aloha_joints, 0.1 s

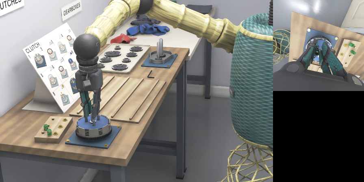R joints 117 4 72 77 120 82 -2, 758 208 123, 0 0 -100, 93 -37 0, 15. Torso joints 485. Base. Camera 714 1639 793, -7 -92 -39, -100 9 -3
[2.033, 0.062, 1.256, 1.344, 2.087, 1.426, -0.026, 0.14, 0.485, 0.000, 0.000, 0.000]

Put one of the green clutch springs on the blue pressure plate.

[2.023, 0.061, 1.249, 1.353, 2.078, 1.411, -0.020, 0.00, 0.485, 0.000, 0.000, 0.000]
